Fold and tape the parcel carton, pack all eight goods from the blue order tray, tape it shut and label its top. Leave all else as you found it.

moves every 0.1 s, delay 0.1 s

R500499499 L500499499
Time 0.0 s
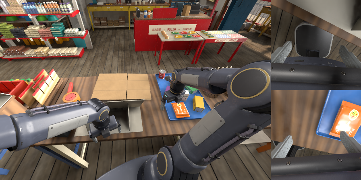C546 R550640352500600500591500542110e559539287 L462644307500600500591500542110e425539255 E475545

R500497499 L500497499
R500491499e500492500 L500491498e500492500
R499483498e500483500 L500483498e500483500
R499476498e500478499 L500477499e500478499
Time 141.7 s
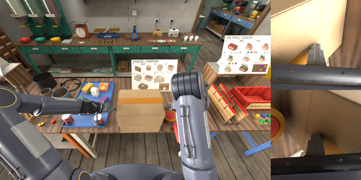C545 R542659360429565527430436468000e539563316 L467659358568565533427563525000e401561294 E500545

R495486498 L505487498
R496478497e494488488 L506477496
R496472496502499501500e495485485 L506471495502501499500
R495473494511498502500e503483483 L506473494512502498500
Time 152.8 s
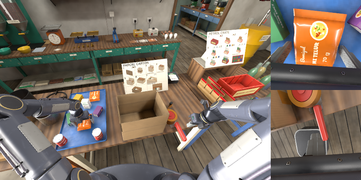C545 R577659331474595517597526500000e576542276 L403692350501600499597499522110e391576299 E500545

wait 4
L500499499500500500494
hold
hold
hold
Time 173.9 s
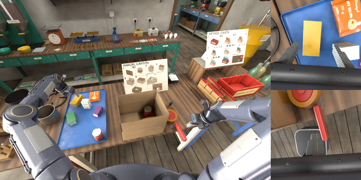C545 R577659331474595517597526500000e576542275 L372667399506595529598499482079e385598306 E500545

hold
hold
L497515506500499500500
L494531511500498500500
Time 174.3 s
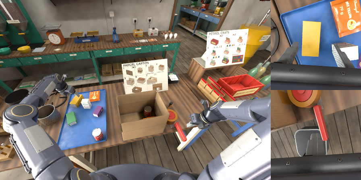C545 R577659331474595517597526500000e576542275 L373667399506595529598499482079e385597306 E500545

L495540510500498500500
L497537505500498500500
L499530501
L500523500
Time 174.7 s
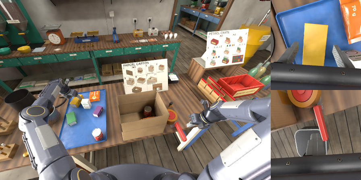C545 R577659331474595517597526500000e576542275 L370681403506596529599499485079e388609312 E500545

L500512499
hold
hold
L501499499500500500471
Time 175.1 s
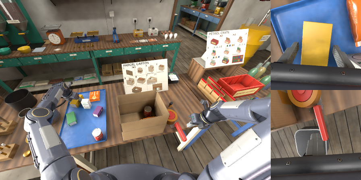C545 R577659331474595517597526500000e576542275 L370688403506595529599499485079e389613313 E500545

hold
L501499499
hold
hold
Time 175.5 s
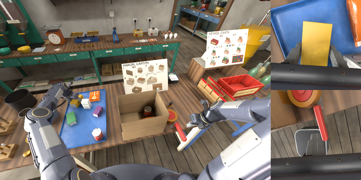C545 R577659331474595517597526500000e576542275 L370688403506596529599499485060e389613313 E500545

hold
hold
L500499499500500500495
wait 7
L501499498
hold
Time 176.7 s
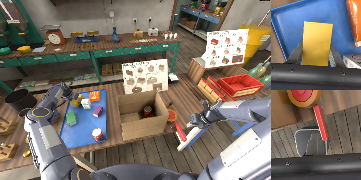C545 R577659331474595517597526500000e576542275 L370688404506596529599499485054e389613313 E500545

hold
hold
L503472498
L509447496500502500500
L524439491501507501500e493457484
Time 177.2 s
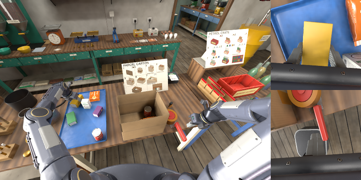C545 R578659331474595517597526500000e576542275 L371684403506596529599498485054e389610312 E500545

L541449486500511500500
L551457483500513500500
L554463483500514499500
L557463482500515499500
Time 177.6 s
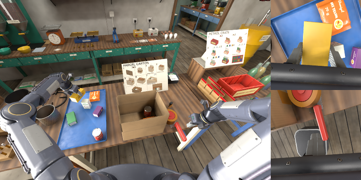C545 R577659331474595517597526500000e576542276 L385663399509595528596500472054e386592305 E500545

L557463481500515499500e506472489
L556464481500514500500e507476491
L557464481500514500500
L557464481499514499500
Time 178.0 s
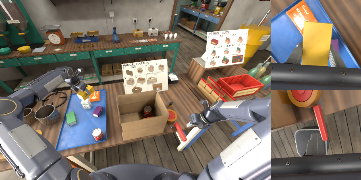C545 R577660331474595517597526500000e576542276 L409648391515595526588500452054e389578299 E500545

L557464481499514499500
L555466482500514500500
L558467481500514500500e514486501
L560473480500514499500e514491504
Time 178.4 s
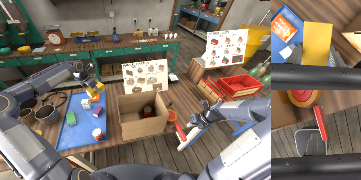C545 R577660331474595517597526500000e576542276 L429635384519595523578499438054e394569297 E500545

L561480479500514499500e515493508
L562488479500514500500
L563494479500514500500
L564498478500514500500
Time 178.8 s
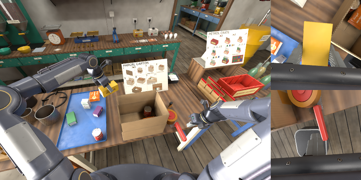C545 R577659331474595517597526500000e576542276 L458624375524595518562499421054e401565299 E500545

L564499477500514499500e523502520
L564499477500514499500e525505522
L564499478500514499500e529505523
L564500478500514500500e534505523
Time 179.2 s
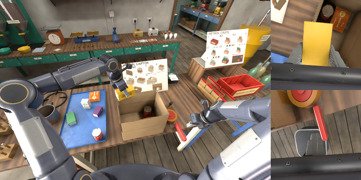C545 R577659331474595517597526500000e575542276 L485624366527595512544499410054e410565307 E500545

L562503478500513500500e537507523
L558516478500511500500e536510522
L549530480500509499500e531514520
L536546483500505499500e523518518
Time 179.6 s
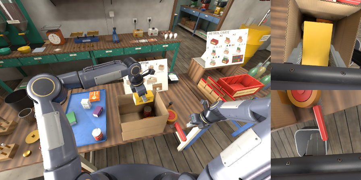C545 R577660331474595517597526500000e575542276 L509625358528596507528499404054e426568317 E500545

L523557487e517520517
L513563491e512522516
L507564494e511525516
L503562496e509526515
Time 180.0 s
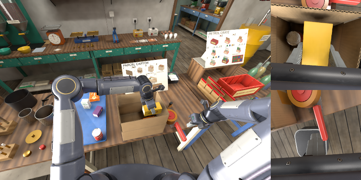C545 R577659331474595517596526500000e575542275 L524650352529596505522499402054e434576324 E500545

L500558498e508526514
L498548499e507523511
L498536499e506519508
L499518499
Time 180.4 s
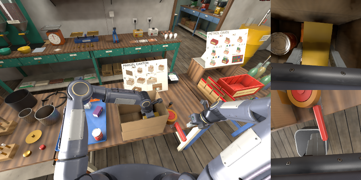C545 R577660331474595517596526500000e575542276 L525675351529596505522498402054e438587330 E500545

hold
hold
hold
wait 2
L497499500
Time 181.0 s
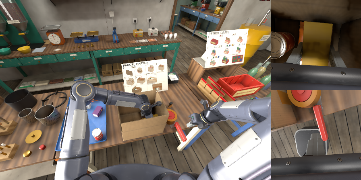C545 R577660331474595517596526500000e575542276 L525679351529595505522499402054e439589331 E500545

hold
hold
hold
L499499499500500500513
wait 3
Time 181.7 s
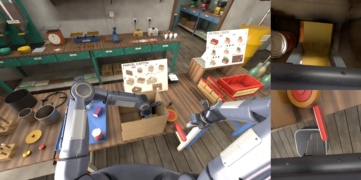C545 R577660331474595517596526500000e575542276 L524679351529595505522499402054e439589331 E500545

hold
hold
L500495499
L500470499
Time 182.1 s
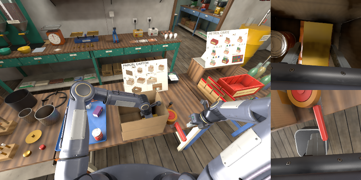C545 R577660331474595517596526500000e575542276 L524679351529595505522499403067e439589331 E500545

L499442499
L497427500501497500500e488467483
L494429501500493501500
L488430505499488501500
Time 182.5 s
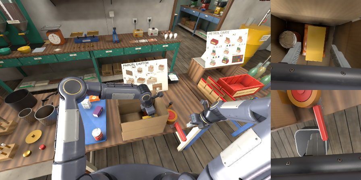C545 R577660331474595517596526500000e575542276 L524655351529595507525500403067e435579326 E500545

L480434507499484501500
L463448512499482501500e477474475
L446466516499481501500e467482476
L433483519499481501500e462487475
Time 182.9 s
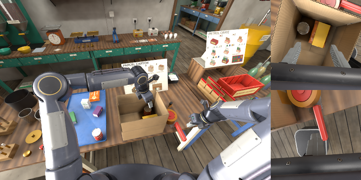C545 R577659331474595517596526500000e575542276 L512631356525596512547499412067e429565316 E500545

L430495519499481502509e464490475
L428500519499481502500e467493476
L428500520499481501500e471495476
L430500519499482501500e476496478
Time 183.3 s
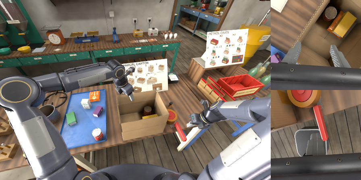C545 R577660331474595517596526500000e575542276 L482628364519597517570499429069e414561305 E500545

L430501519499482501500e480498482
L429505519499481502500e481501485
L430511519499481501500
L434519518499481501500
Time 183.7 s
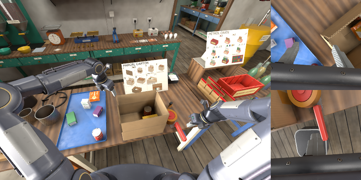C545 R577659331474595517596526500000e576542276 L453630373513597520587499450076e404560296 E500545

L435526517499481501500
L438531516499481501500
L439534516499481501500e485520509
L438536516499481501500e485524511
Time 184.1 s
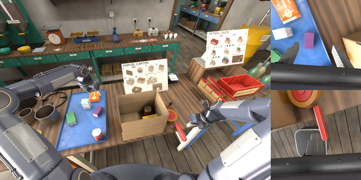C545 R577659331474595517596526500000e576542276 L425642381506598521597499477076e399564296 E500545

L440535515499482500500e487525512
L447531514499484500500e490525513
L459524511499487501500e493521511
L477513506500493501500
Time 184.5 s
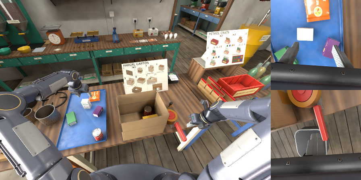C545 R577659331474595517597526500000e576542276 L401656387501598519600498502076e393574300 E500545

L493503501
L500499499
hold
hold
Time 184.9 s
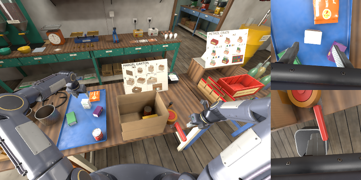C545 R577660331474595517597526500000e576542276 L397658388500598520600499505076e392577302 E500545

hold
L501499499
L502499499
hold
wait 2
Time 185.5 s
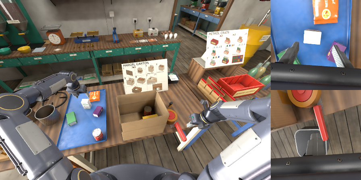C545 R577660331474595517597526500000e576542276 L398658388500598520600499505076e392577302 E500545

L497515504
L493531509500501500500
L494539508
L497537504500501500500
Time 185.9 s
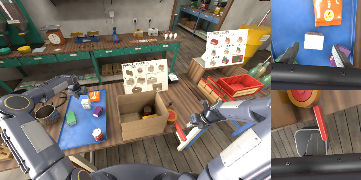C545 R577660331474595517597526500000e576542276 L396667391500598519600499504076e391582305 E500545

L499531500
L500522499
L500511499
hold
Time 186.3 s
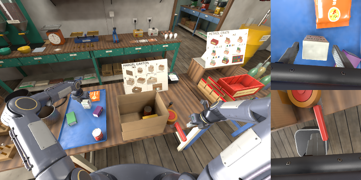C545 R577660331474595517597526500000e576542276 L396679391500598519600499504076e391589308 E500545

hold
L501498499501500500471
hold
L500499499
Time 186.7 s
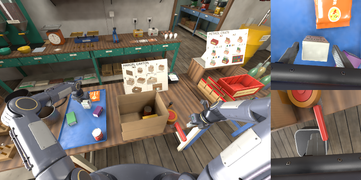C545 R577660331474595517597526500000e576542276 L396680391500598520600499504076e391589308 E500545

hold
hold
hold
hold
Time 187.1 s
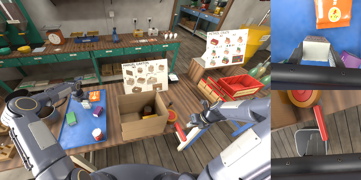C545 R577660331474595517597526500000e576542276 L395680391500598520600499504052e391589308 E500545

hold
L504471498e501488494
L510443496e505472489
L523434493500499500500e511463487
L538441489500498500500e515464489
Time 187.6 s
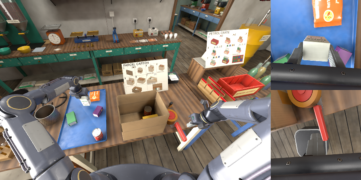C545 R577659331474595517597526500000e576542275 L398665390500598520600499504052e392583305 E500545

L548449487500497500500
L551452487500497500500
L553453486500497500500
L553453485500497500500
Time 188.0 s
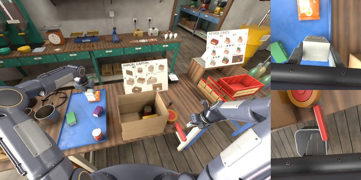C545 R577659331474595517597526500000e576542275 L418643385499598520600499508052e399568300 E500545

L552454485500497500500
L552455485499497499500e519484497
L556458485500497499500e520487500
L558464484500497500500
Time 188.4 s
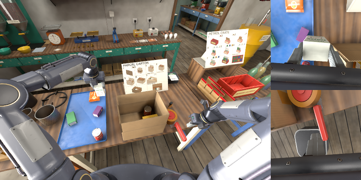C545 R577659331474595517597526500000e576542276 L441624379499598519599499513052e408558297 E500545

L561476483500497500500
L565485482500497500500
L568493481500498500500
L569497481500498500500e531501517
